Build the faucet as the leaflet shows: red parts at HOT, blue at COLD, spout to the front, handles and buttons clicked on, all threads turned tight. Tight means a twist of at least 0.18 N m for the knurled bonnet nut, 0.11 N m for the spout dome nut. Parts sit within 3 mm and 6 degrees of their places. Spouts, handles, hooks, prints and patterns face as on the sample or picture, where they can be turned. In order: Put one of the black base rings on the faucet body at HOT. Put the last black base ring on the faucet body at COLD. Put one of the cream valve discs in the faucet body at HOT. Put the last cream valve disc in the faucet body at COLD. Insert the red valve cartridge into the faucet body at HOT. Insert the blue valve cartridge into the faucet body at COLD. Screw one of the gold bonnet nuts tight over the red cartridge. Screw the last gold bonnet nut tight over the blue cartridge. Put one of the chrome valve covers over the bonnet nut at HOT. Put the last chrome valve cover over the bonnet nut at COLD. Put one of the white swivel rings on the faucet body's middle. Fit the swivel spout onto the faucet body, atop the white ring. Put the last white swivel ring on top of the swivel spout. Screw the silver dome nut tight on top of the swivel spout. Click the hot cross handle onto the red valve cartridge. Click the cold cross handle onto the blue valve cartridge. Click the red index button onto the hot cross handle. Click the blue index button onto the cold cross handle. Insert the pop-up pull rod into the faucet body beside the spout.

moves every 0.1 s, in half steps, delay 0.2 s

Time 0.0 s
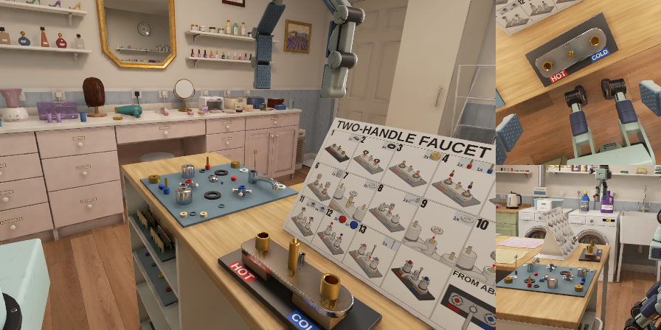C518 R512503344499600500548500412138e440428295

hold
B500501500
B500503501
B501507501
B501510502
B501513502
B502517503
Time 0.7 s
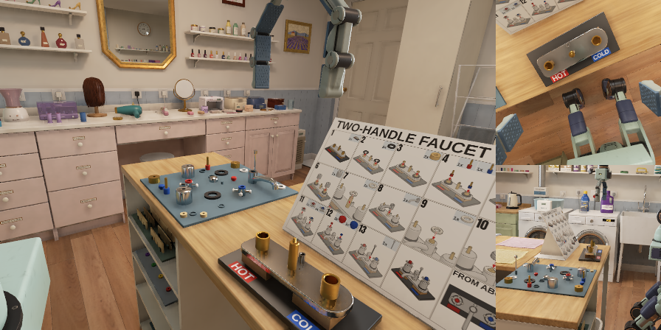C518 R511503346499600500548500412138e439428297

B502520504
B502522504
B502525504
B503528505
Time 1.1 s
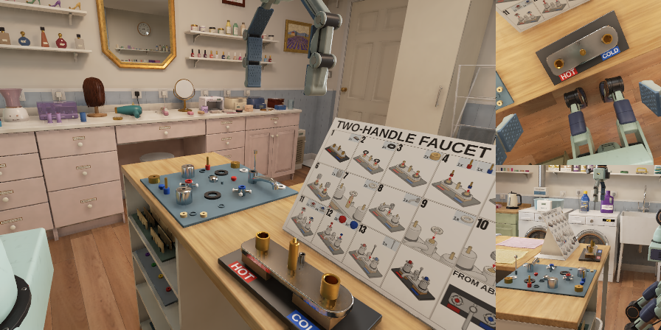C518 R507503355499600500549500413138e435428305

B503530506
B503531506
B503533506
B503535506
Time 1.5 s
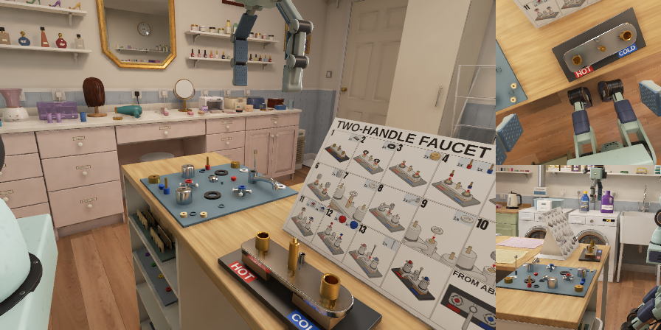C518 R501503367499600500550500413138e430428317

B504537507
B504537507
B504538507
B503539507
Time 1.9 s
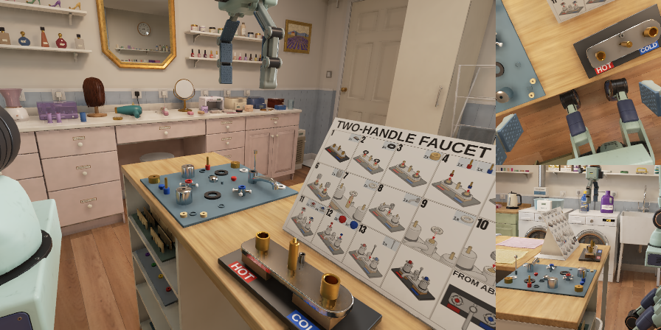C518 R493503383499600500552500415138e423428332

B503539507
B504539507
B504538507
B504537507
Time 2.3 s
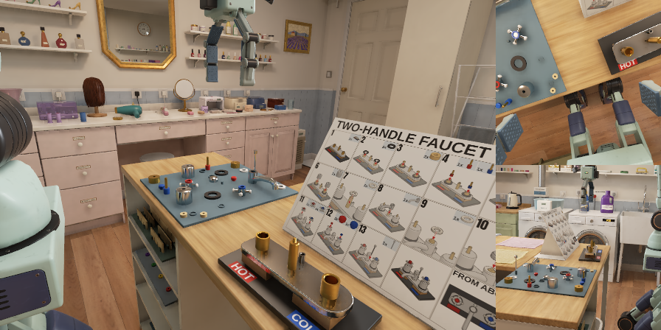C518 R484503400499600500554500416138e415428348

B503537507
B503536507
B503534506
B503532506
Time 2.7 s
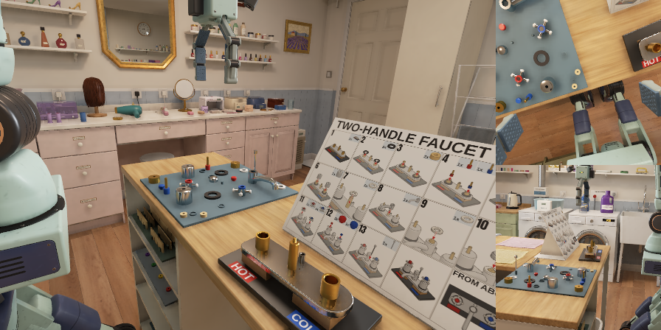C518 R476503417499600500555500417138e407428362

B503530506
B503527505
B503525504
B502523504
